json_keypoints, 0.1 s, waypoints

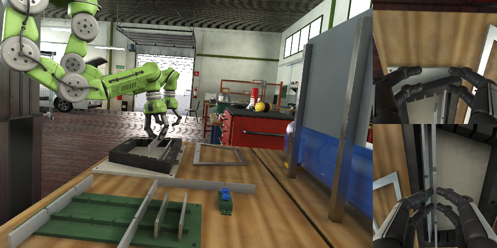R 456 82 95, 18 -1 -98, -98 -2 -18, 0, tips 18 -7 146, 18 9 146, -18 9 146, -18 -8 146. L 450 385 101, 0 0 -100, 100 0 0, 46, tips 18 31 131, 18 -31 131, -18 -31 131, -18 31 131. Base. Camera 633 -995 288, -6 99 -12, 99 7 8
{"right": {"points": [434.5, 84.0, 213.0, 465.7, 82.4, 96.7, 445.8, 82.1, 93.1], "thumb": [18.4, -7.4, 146.3], "index": [18.4, 8.9, 146.3], "middle": [-18.4, 8.8, 146.1], "ring": [-18.4, -7.6, 146.0]}, "left": {"points": [450.3, 384.0, 220.7, 483.3, 384.7, 100.7, 417.4, 384.5, 100.7], "thumb": [18.4, 31.0, 130.8], "index": [18.4, -30.8, 130.8], "middle": [-18.4, -30.8, 130.8], "ring": [-18.4, 30.8, 130.8]}, "base": [0.0, 0.0, 0.000]}

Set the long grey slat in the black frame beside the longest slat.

{"right": {"points": [431.0, 100.5, 211.3, 462.4, 99.7, 95.0, 442.6, 99.4, 91.4], "thumb": [18.4, 6.0, 139.4], "index": [18.4, -10.9, 135.9], "middle": [-18.4, -10.6, 135.8], "ring": [-18.4, 10.6, 136.3]}, "left": {"points": [450.7, 382.9, 221.1, 483.0, 383.4, 101.0, 417.5, 383.7, 101.2], "thumb": [18.4, 31.2, 130.9], "index": [18.4, -30.6, 130.9], "middle": [-18.4, -30.6, 130.9], "ring": [-18.4, 30.6, 130.9]}, "base": [0.5, 0.5, 0.000]}
